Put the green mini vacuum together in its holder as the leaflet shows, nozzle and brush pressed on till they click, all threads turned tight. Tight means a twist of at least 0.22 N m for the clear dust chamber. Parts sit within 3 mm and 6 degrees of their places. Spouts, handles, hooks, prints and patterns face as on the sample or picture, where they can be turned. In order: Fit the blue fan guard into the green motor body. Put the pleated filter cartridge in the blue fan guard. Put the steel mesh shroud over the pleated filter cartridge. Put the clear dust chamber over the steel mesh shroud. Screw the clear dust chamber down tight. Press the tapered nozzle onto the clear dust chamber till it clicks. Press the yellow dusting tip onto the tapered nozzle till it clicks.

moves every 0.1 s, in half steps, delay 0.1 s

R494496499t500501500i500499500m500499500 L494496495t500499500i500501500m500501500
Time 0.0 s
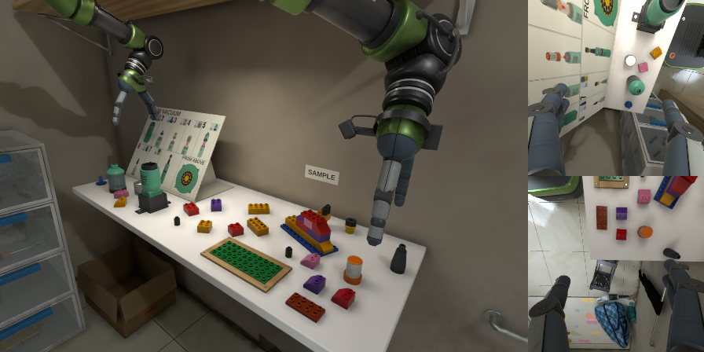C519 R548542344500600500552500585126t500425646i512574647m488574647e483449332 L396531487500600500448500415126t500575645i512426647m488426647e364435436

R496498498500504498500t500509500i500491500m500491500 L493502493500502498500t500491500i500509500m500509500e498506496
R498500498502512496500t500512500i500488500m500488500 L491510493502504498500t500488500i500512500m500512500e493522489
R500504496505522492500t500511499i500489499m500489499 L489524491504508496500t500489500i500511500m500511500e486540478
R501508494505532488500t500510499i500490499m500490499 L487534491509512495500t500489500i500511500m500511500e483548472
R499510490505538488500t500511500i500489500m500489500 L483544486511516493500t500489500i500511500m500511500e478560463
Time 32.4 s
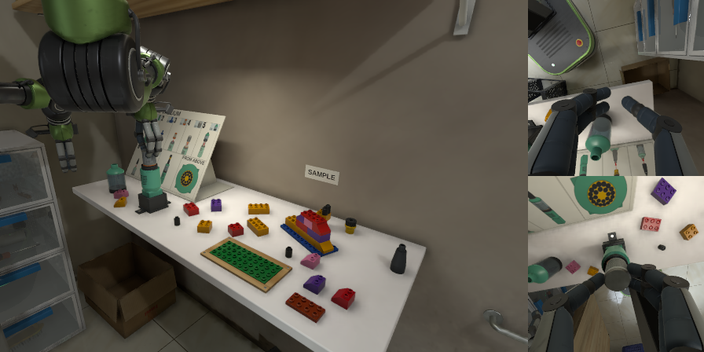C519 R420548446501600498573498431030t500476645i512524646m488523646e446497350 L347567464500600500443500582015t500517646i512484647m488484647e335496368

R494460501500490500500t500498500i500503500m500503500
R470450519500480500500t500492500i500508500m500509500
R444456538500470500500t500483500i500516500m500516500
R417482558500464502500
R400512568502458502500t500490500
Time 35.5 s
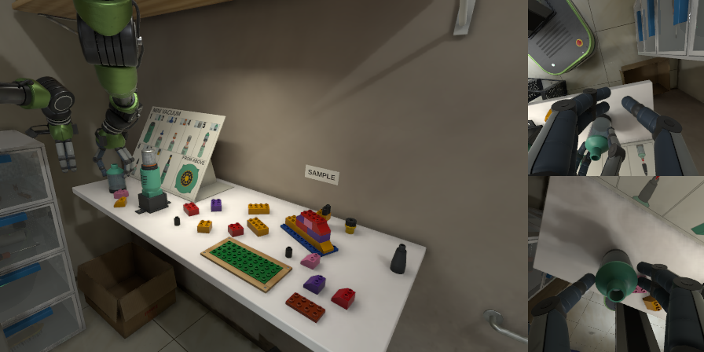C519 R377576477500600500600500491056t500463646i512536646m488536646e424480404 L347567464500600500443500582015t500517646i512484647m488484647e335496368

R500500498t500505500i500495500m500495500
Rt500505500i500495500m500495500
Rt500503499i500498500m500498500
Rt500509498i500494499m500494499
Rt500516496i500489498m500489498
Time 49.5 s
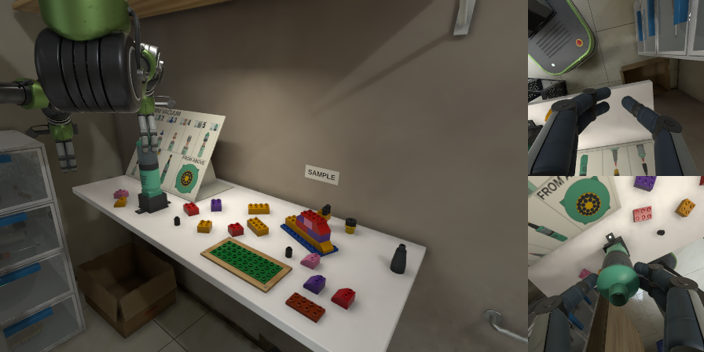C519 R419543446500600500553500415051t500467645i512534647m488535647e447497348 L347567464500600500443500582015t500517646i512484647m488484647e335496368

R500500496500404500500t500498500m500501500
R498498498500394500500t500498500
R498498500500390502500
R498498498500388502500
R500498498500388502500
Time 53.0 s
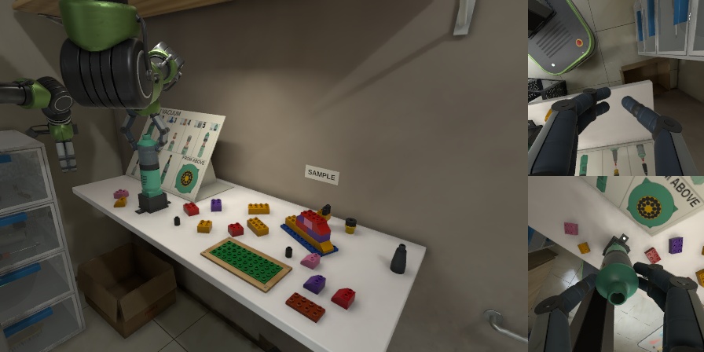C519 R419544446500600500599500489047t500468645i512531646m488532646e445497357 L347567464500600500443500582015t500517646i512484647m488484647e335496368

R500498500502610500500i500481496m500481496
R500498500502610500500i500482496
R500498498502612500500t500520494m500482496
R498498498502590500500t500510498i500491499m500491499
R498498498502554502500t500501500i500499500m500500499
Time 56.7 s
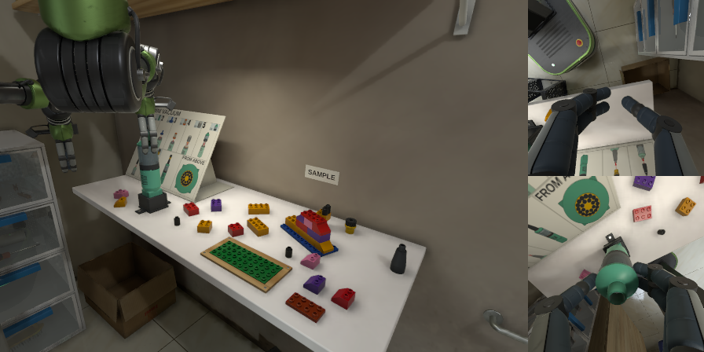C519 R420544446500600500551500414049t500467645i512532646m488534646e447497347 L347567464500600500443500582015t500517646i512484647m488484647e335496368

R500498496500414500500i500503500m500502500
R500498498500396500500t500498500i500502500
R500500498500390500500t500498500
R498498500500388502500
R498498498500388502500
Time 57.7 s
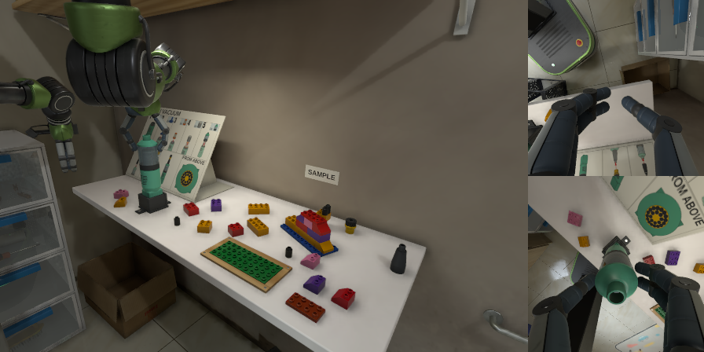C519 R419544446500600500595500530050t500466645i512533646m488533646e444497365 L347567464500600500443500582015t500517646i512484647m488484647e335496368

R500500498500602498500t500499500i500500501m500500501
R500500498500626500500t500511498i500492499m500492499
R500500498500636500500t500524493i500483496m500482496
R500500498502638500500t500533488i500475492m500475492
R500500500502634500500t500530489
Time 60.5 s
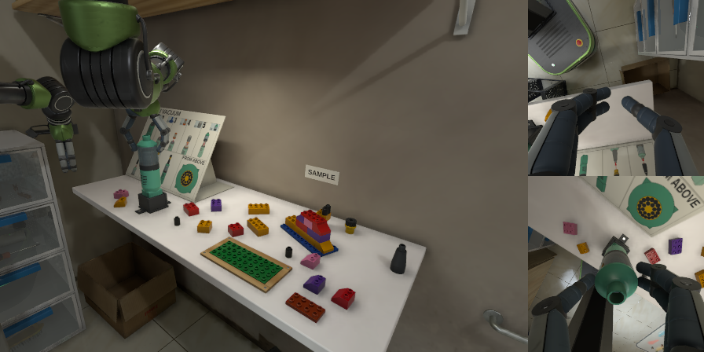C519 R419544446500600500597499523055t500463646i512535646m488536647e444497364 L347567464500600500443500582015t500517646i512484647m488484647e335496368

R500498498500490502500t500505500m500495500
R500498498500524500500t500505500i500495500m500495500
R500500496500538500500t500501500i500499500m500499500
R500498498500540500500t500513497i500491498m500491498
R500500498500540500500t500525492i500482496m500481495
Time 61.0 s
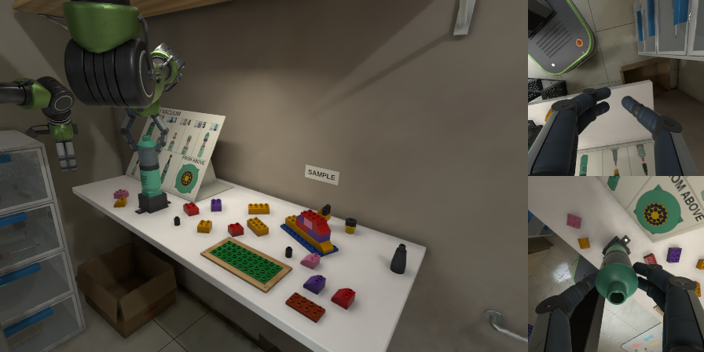C519 R419544446500600500599500515047t500468646i512531646m488532647e445497363 L347567464500600500443500582015t500517646i512484647m488484647e335496368

R500500498500538500500t500531488i500476493m500475493
R500498498500538500500t500528489i500478493m500476493
R500498498500538500500t500527490i500477494m500475493
R500498498500538500500t500526491i500478494m500476494
R500498498502538500500t500525491
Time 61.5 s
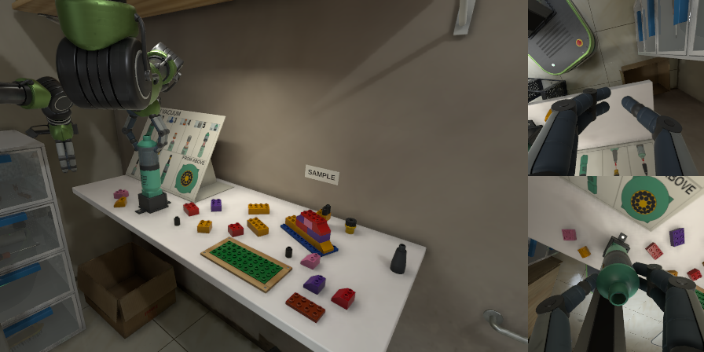C519 R419545446500600500599500487044t500470645i512530646m488532646e445497358 L347567464500600500443500582015t500517646i512484647m488484647e335496368

R500498498502538500500t500525492i500479495m500477494
R500498498500538500500t500524492
R500498498500538500500
R500498500500538502500m500478494
R500498498502538502500i500480494
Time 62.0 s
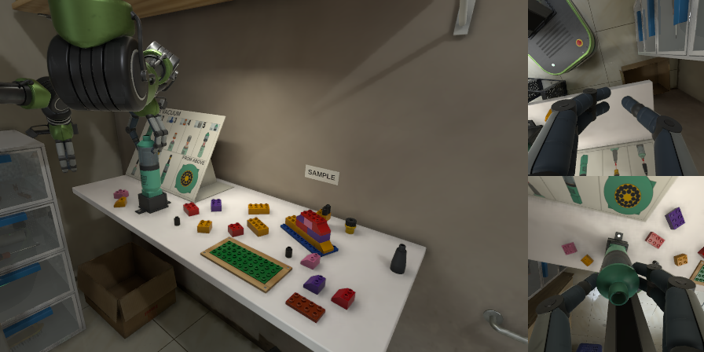C519 R419545446500600500592500460044t500470645i512530646m488532646e445497354 L347567464500600500443500582015t500517646i512484647m488484647e335496368

R500498498502538500500t500523493
R500498498502538500500i500480495
R500498498500538500500
R500498498500538500500
R500498498502538500500
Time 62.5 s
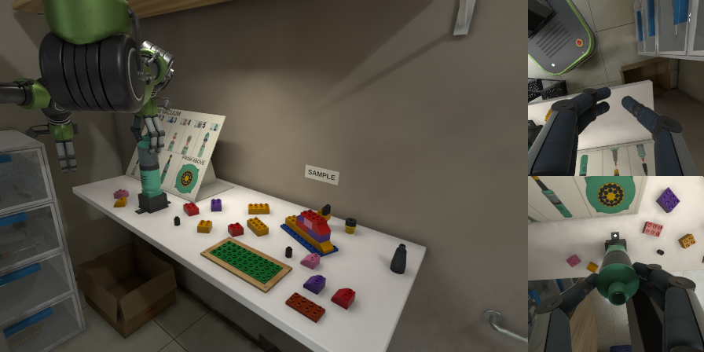C519 R420545446500600499577500436044t500470645i512530646m488532646e446497350 L347567464500600500443500582015t500517646i512484647m488484647e335496368

R500498498502538500500
R498498498502530500500
R498498498500522500500
R500498498500516500500
R500498498500516502500
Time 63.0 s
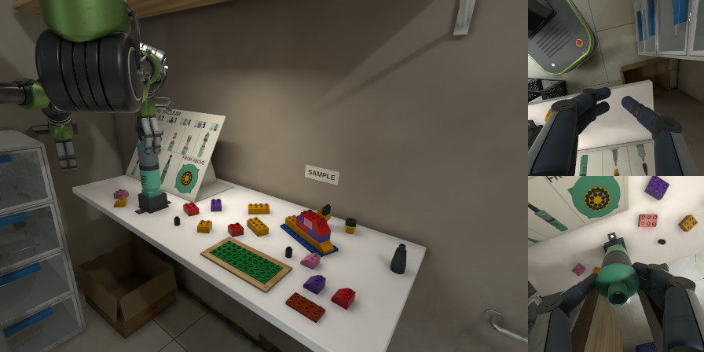C519 R420545446500600500563499422044t500470645i512530646m488532646e446497348 L347567464500600500443500582015t500517646i512484647m488484647e335496368

R500498498500500500500
hold
hold
hold
hold
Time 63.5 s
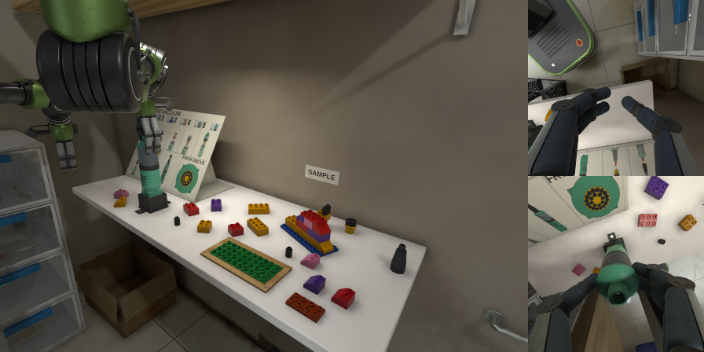C519 R420545446501600499564499423044t500470645i512530646m488532646e446497348 L347567464500600500443500582015t500517646i512484647m488484647e335496368

R498498498500508500500
R498498498500512500500
R498498498502512500500
R500498498502510500500t500517496i500486497m500484497
Rt500506499i500495499m500494499
Rt500499500i500501500m500501500
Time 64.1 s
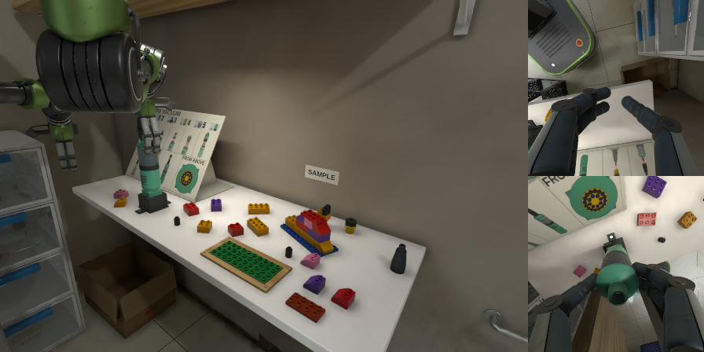C519 R420545446501600500560500420044t500469645i512530646m488532647e447497348 L347567464500600500443500582015t500517646i512484647m488484647e335496368

R498498498t500498500i500502500m500502500
R498494498t500497500i500504500m500503500
R498480498t500496500i500504500m500504500
R502460496500504500500t500504500i500501500m500496500
R513436493500506500500t500504500m500494500
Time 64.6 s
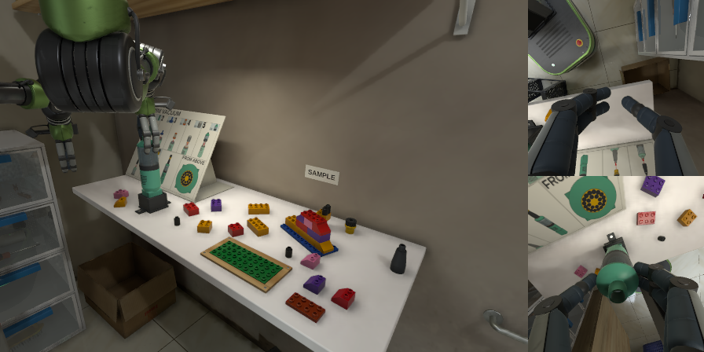C519 R419543446501600500559500419053t500465645i512534646m488536647e447497348 L347567464500600500443500582015t500517646i512484647m488484647e335496368

R529422489500512500500t500504500i500500501
R563440479500514500500t500498500i500501500m500495500
R596470468500518500500i500501500m500495500
R619500460500518500500t500506499i500495499m500496499
R627516459500518500500t500520495i500484497m500487497
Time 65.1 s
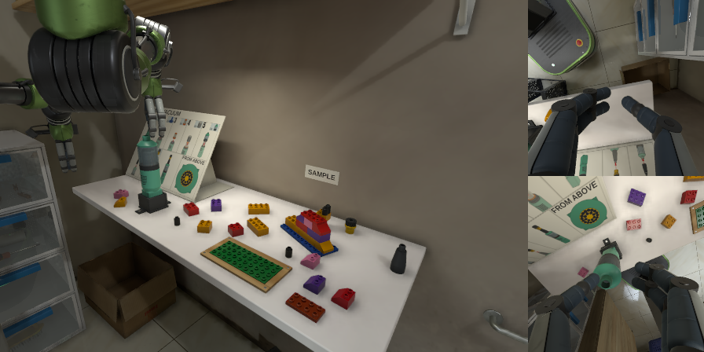C519 R431532443500600500551500414046t500467645i512534647m488528647e446497343 L347567464500600500443500582015t500517646i512484647m488484647e335496368

R627524459500518500500t500504500i500495500m500498500
R627526461500518498500t500498502i500497501
R627526459500518498500
R627526459500518498500
R625526457498518498500t500499500
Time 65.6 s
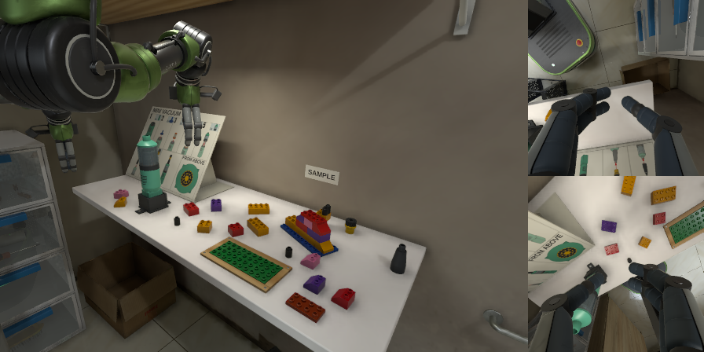C519 R459537435500600500539500408034t500474646i512526647m488525646e439496337 L347567464500600500443500582015t500517646i512484647m488484647e335496368

R625526457498518498500m500501500
R625526455500518498500
R626526453500518498500
R624526451500518500500
R624526451500518500500
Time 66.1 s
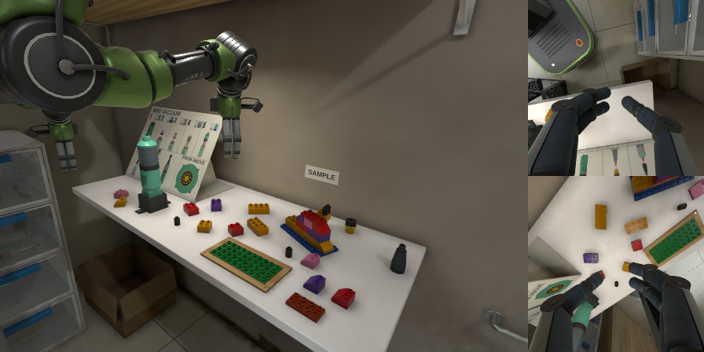C519 R486542425500600500526500403035t500473645i512526647m488525646e436496343 L347567464500600500443500582015t500517646i512484647m488484647e335496368

R622526449498518498500
R622526447498518498500
R621526442498518498500
R621524440500518498500
R619524440500518498500
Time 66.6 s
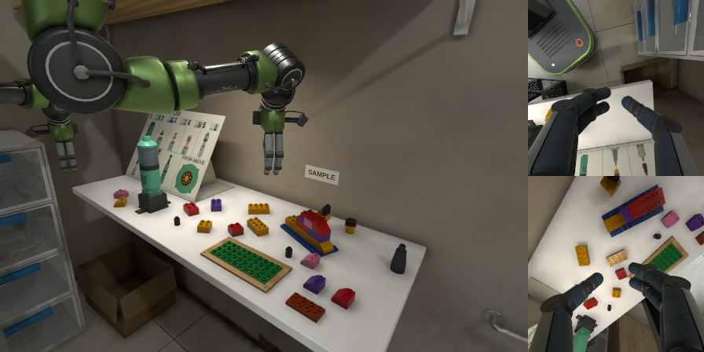C519 R512548414499600500513500401035t500473645i512526647m488525646e442497352 L347567464500600500443500582015t500517646i512484647m488484647e335496368

R617524438500518498500
R615524436498518498500
R615524436498518500500
R616524434498518500500
R614524432500518498500
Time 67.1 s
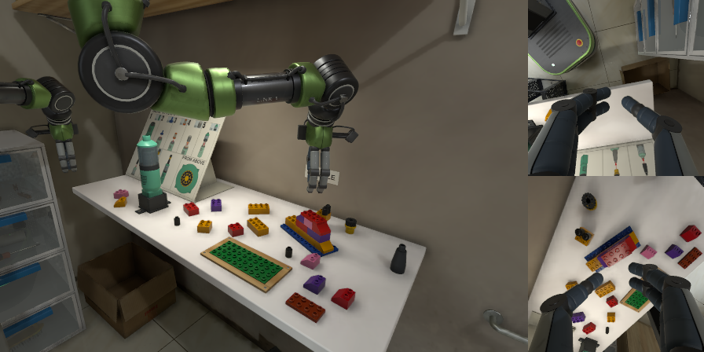C519 R538554401499600500499500400035t500473645i512526647m488525646e458496358 L347567464500600500443500582015t500517646i512484647m488484647e335496368

R614524432500518498500
R612524431500518498500
R614524432500518498500
R612526433500518498500
R603532439498518500500
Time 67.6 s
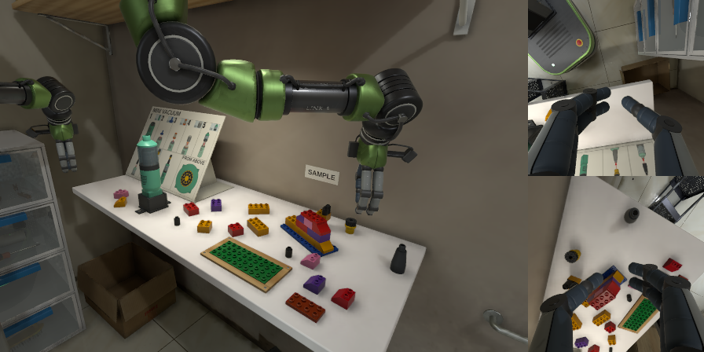C519 R563560387499600501486501401035t500473645i512526647m488525646e478491358 L347567464500600500443500582015t500517646i512484647m488484647e335496368

R588540445498516500500
R558540462
R531536477500506498500
R509524491
R500512496500502498500
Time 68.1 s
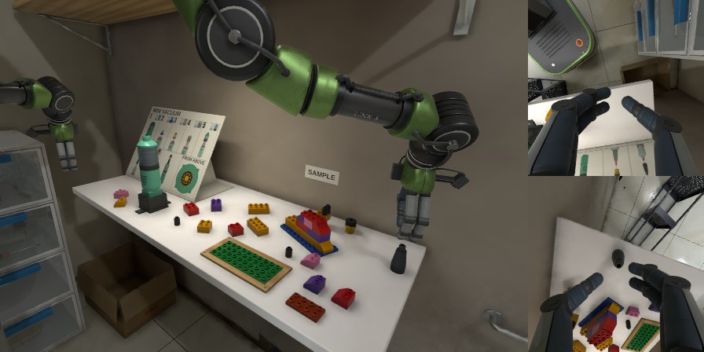C519 R578568378499600500477500403035t500473645i512526647m488526646e492485356 L348567464500600500443500582015t500517646i512484647m488484647e335496368

hold
R498500500
hold
hold
hold
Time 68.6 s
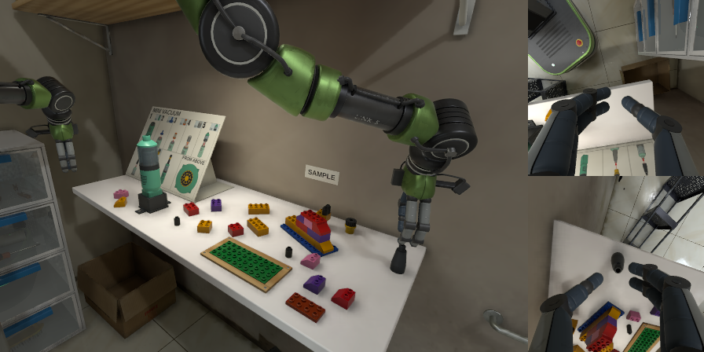C519 R578570378500600500477500403035t500473645i512526647m488526646e493484356 L347567464500600500443500582015t500517646i512484647m488484647e335496368

hold
hold
hold
R496496500
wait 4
R496510498t500502500i500498500m500499500
R496524498t500507498i500495499m500495499
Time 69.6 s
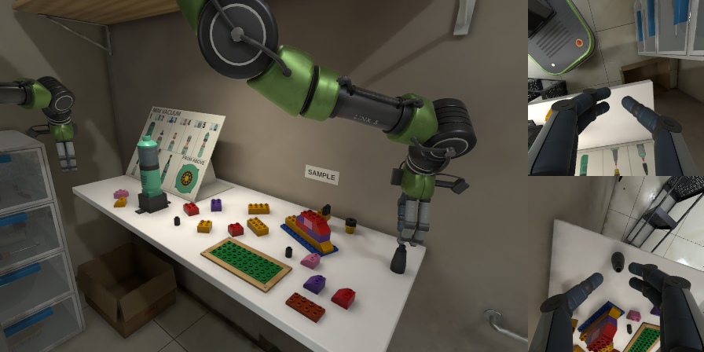C519 R578569378500600500477500403035t500473645i512526647m488525646e492485356 L347567464500600500443500582015t500517646i512484647m488484647e335496368

R496540498t500503499i500498499m500498499
R496546498t500507499i500494499m500494499
R496544498t500500501i500499500m500499500
R498534500t500506498i500495499m500495499
R498522500t500497501i500502501m500501501
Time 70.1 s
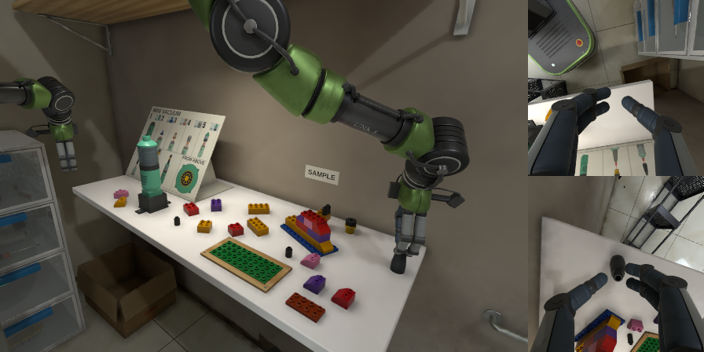C519 R577578378500600500477500403024t500479645i512520646m488521646e498481357 L348567464500600500443500582015t500517646i512484647m488484647e335496368

Ri500502501
hold
Rt500503501i500497501m500497501
Rt500508500i500493500m500493500
Rt500508497i500493498m500494498
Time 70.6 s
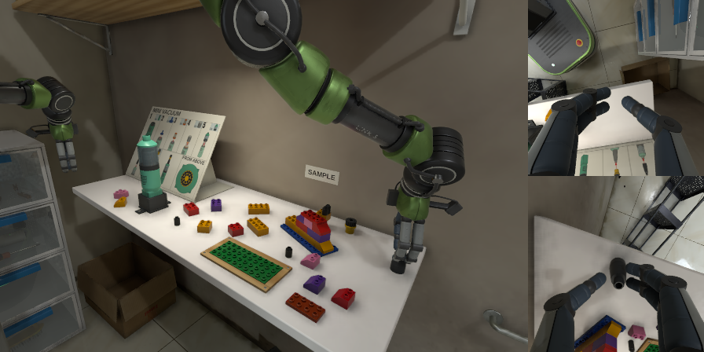C519 R577580378500600500477500403024t500479646i512520647m488520647e499480357 L347567464500600500443500582015t500517646i512484647m488484647e335496368

Rt500503500i500496500m500497500
Rt500499500i500499500m500496500
Rt500509497i500492497m500493498
Rt500522489i500483492m500484493
R496498498t500530483i500476489m500478489
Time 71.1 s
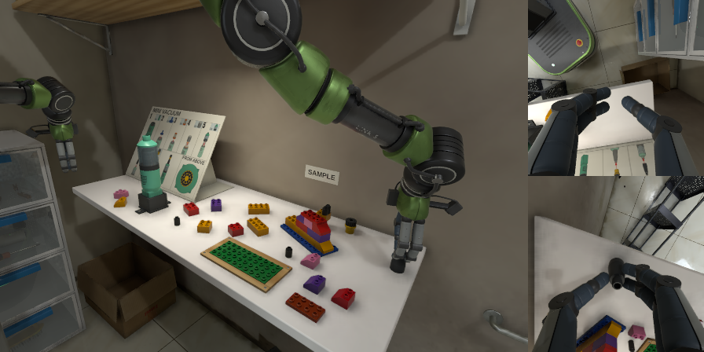C519 R578580378500600500477500403013t500484644i512515646m488514646e499480357 L347567464500600500443500582015t500517646i512484647m488484647e335496368

Rt500528484
Rt500526485
R498498500t500526486i500476489m500478489
hold
R498496500
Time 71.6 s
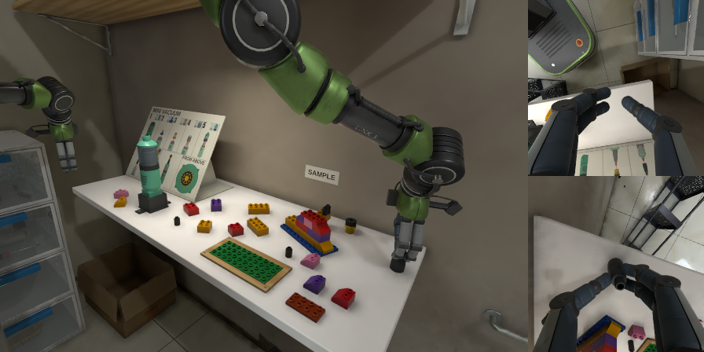C519 R577581378500600500477500403011t500487643i512515646m488514646e499480357 L347567464500600500443500582015t500517646i512484647m488484647e335496368

R498482500
R494464499500496500500
R481440506498492500500
R462420514498486500500
R433418527498484500500
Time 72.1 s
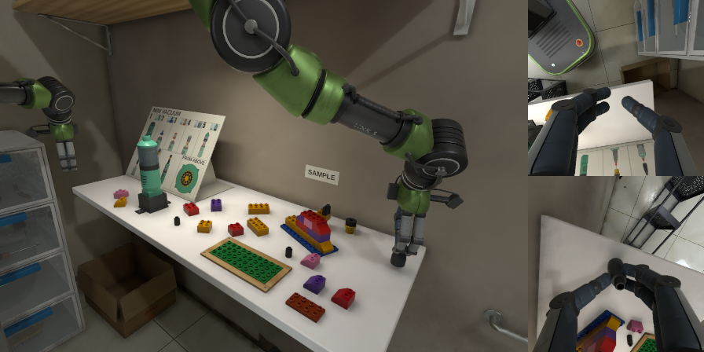C519 R576574379500600500479500402011t500487643i512515646m488514646e491485357 L348567464500600500443500582015t500517646i512484647m488484647e335496368

R408424536498482500500
R389440544498480500500
R382452550500478502500
R378460551500478502500
R378464551500480502500
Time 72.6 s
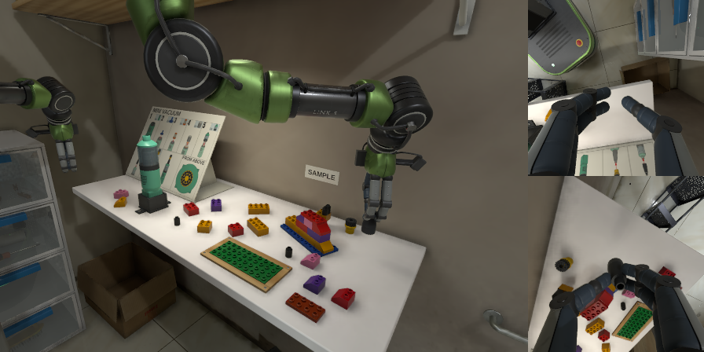C519 R556560388500600499494499400010t500487643i512515646m488514646e468495358 L347567464500600500443500582015t500517646i512484647m488484647e335496368

R378464549498480502500
R378464549498480502500
R378462549498480500500
R378464549500480500500
R380464550500480500500t500525487m500477489
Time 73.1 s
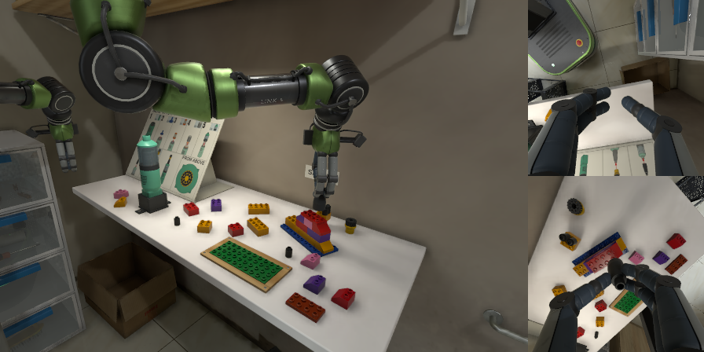C519 R530553399501600497508497400010t500487643i512515646m488514646e447497355 L347567464500600500443500582015t500517646i512484647m488484647e335496368

R380464550500480502500
R380462550500478502500
R380464550500478502500
R380464550500480502500
R380464550498480500500
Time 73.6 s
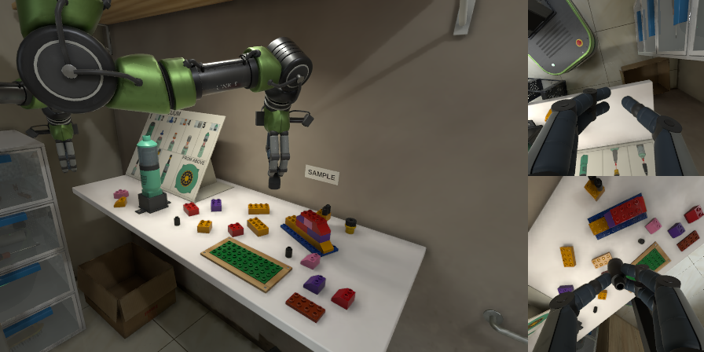C519 R504545410501600496524496403010t500487643i512515646m488514646e435496347 L347567464500600500443500582015t500517646i512484647m488484647e335496368

R380464550498480500500
R380464550500480500500
R382464550500480502500
R382464550500480502500
R382464552500480502500
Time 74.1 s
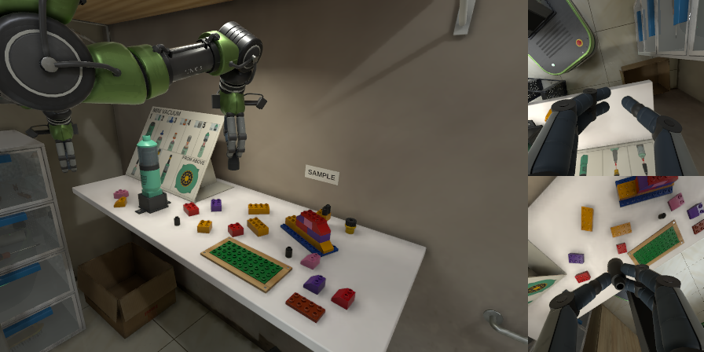C519 R479537421503600495538494408010t500487643i512515646m488514646e435495338 L347567464500600500443500582015t500517646i512484647m488484647e335496368

R380464552500480500500
R380464552500480500500
R380462552500480500500
R382462552500480502500
R380464552500480502500
